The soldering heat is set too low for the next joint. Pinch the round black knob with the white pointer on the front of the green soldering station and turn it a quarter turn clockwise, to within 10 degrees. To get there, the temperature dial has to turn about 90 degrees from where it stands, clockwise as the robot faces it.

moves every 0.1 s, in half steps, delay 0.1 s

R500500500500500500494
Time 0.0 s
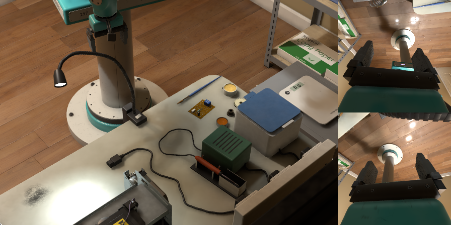C545 R452781606499600501409500459094 L566757661500600501409500459094

R510504501
R524512503496498502489
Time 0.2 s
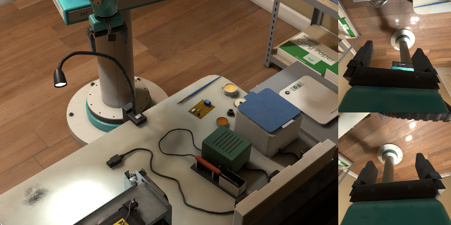C545 R452781606499600501409500459088 L565757661500600501409500459094

R551526503492494503500
R579540501485490505493
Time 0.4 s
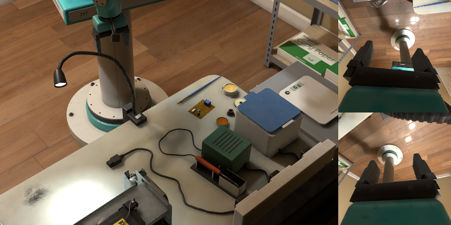C545 R457784607498600498410497457081 L565757661500600501409500459094

R596550495479486508500
R596552486476482508494
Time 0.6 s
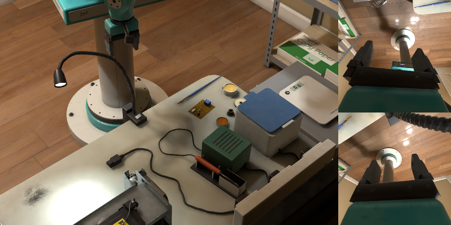C545 R465788607496600492411493454074 L566757661500600501409500459094

R595554472474480509500
R590554462471480509493
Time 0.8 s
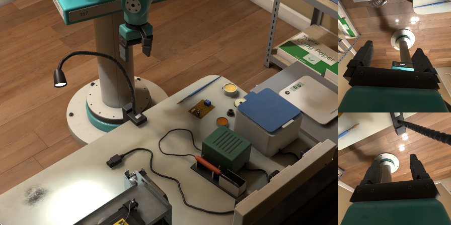C545 R475793604494598483415486449068 L565757661500600501409500459094

R585554450469480510500
R580552440468480512494
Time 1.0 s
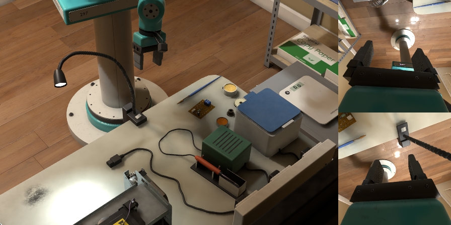C545 R485799600491596472420476445061 L566757661500600501409500459094

R576552433468480512500
R575552428469478510493
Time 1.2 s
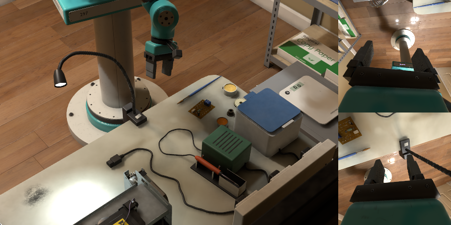C545 R493805593489591460426466442055 L566757661500600501409500459094

R571552424469478510500
R571550421469478510494
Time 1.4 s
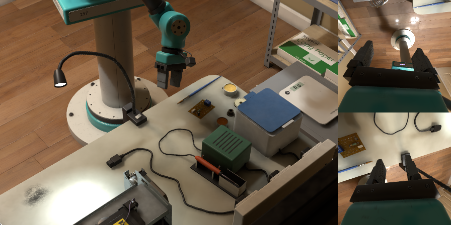C545 R501811585490586450432457440048 L566757661500600501409500459094

R569548422469480510500
R571550424469480510500
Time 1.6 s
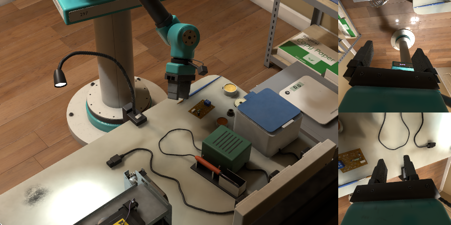C545 R511818575491578438440446441042 L566757661500600501409500459094

R562542434474484509500
R548532449479488505500
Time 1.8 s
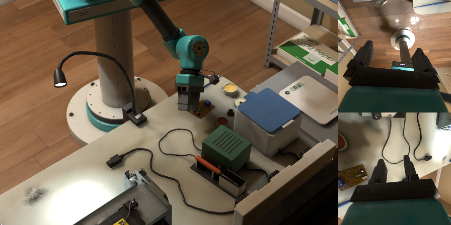C545 R518823568492571430446438443042 L566757661500600501409500459094

R533522463486490504500
R524516473490492502500
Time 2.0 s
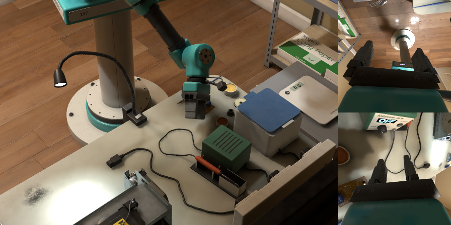C545 R522825564494567426449434444042 L566757661500600501409500459094

R515510484493496502500
R504504493
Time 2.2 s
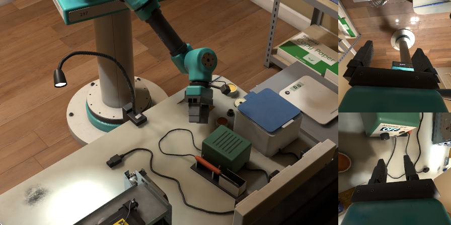C545 R524827562495565425450433445042 L566757661500600501409500459094

R500498497
hold
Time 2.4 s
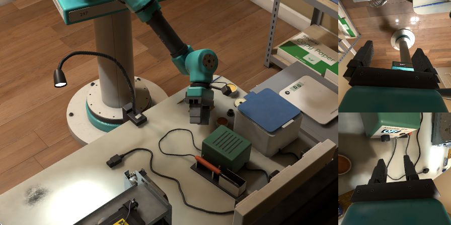C545 R524827562494565424451432445042 L566757661500600501409500459094

R500500500500500500488
R504506493
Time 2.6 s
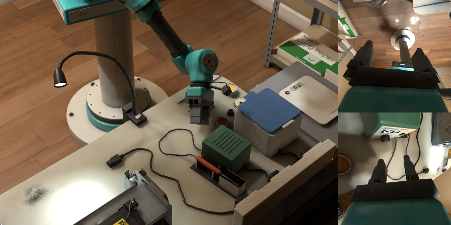C545 R524827562495565424450432445042 L566757661500600501409500459094

R509516484
R517526475
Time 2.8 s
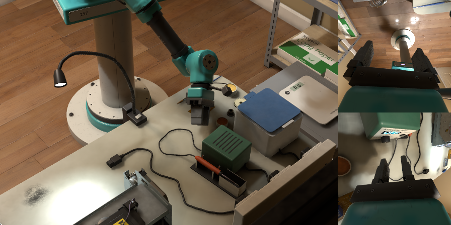C545 R525827561494565424451432445030 L566757661500600501409500459094

R522528469
R522528469
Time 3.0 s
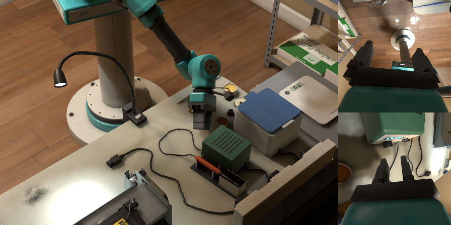C545 R527831557494565425450433445030 L566757661500600501409500459094

R519520476
R515514484
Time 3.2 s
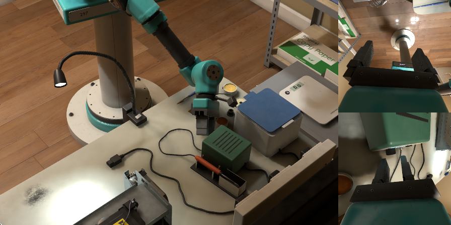C545 R529833555494565425450432445030 L566757661500600501409500459094

R511508491
R507504493
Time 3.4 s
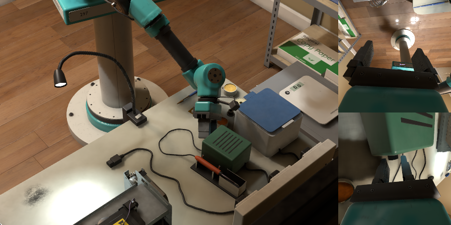C545 R531835553494565424450432445030 L566757661500600501409500459094

hold
hold
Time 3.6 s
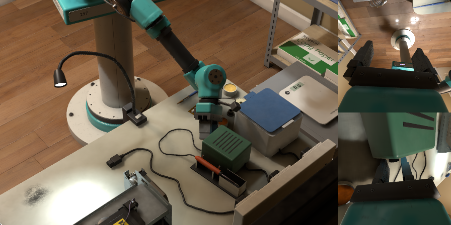C545 R531835553494565424450432445030 L566757661500600501409500459094

R500498500500498500484
hold
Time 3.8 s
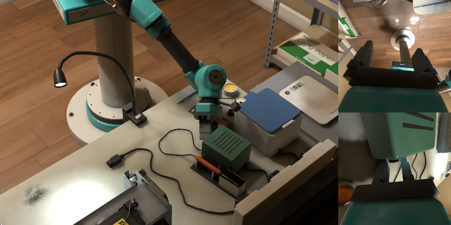C545 R531835553495565424451432445029 L566757661500600501409500459094

hold
hold
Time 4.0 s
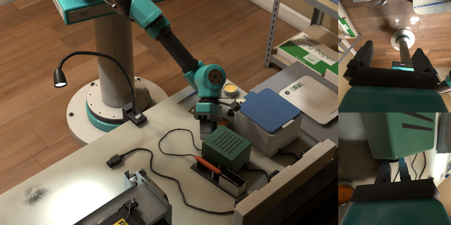C545 R531835553495565424451432445021 L566757661500600501409500459094

R501502501503500497500
R501502501509500490500
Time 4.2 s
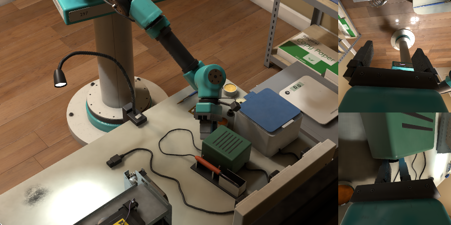C545 R531835553495565424451433445021 L566757661500600501409500459094

R501502501517500483500
R501502501524500479500
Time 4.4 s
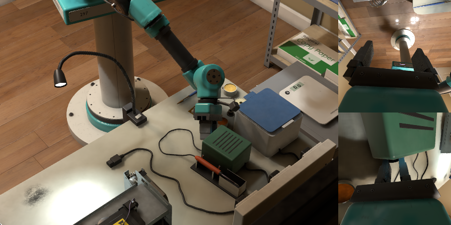C545 R531835553498569428447438442021 L565757661500600501409500459094

R501502501527500476500
R503502503528500474500
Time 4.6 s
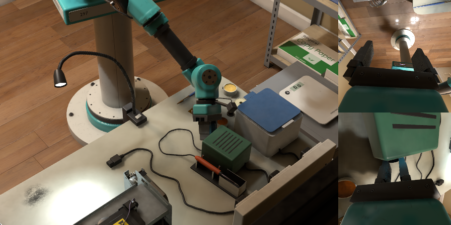C545 R531835553505576435442449436021 L566757661500600501409500459094

R503502503528500474500
R501502501527500476500
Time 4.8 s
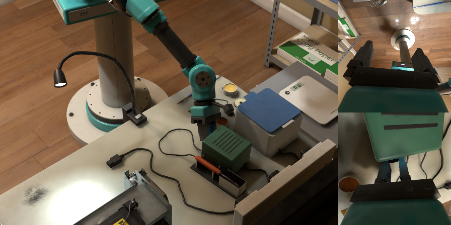C545 R531835553512582444438462431021 L566757661500600501409500459094

R501502501527500476500
R501502501528500474500
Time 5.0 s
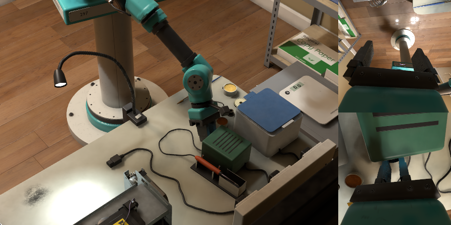C545 R532835553523586455435479427021 L566757661500600501409500459094

R501502501528500474500
R501500501524502479500
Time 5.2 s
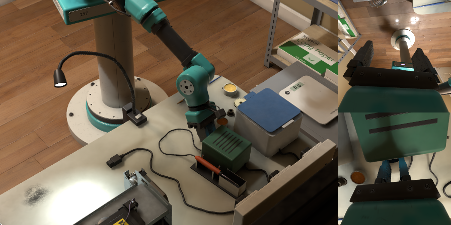C545 R532835554529588462434491426021 L566757661500600501409500459094

R500500500520502483500
R500500500512500489500
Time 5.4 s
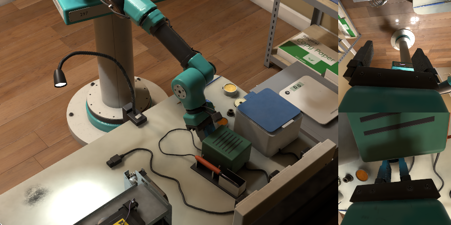C545 R532835554538588472433505426021 L566757661500600501409500459094

hold
hold
